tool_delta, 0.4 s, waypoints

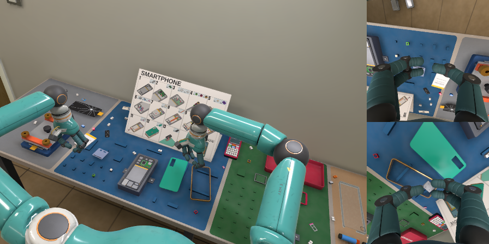R 106 786 690, -2 100 0, -49 0 87, 13, tips 0 -16 130, 12 14 131, -12 14 131. L -339 772 705, 10 99 -5, -95 10 29, 14, tips 0 16 130, 12 -15 131, -12 -15 131. Base. Camera 881, 6 65 76, 100 -9 0

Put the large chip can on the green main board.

R613593504500501505487t500503498i500497499m500497499 L500500500500500500501t500500500i500500500m500500500 B500500500
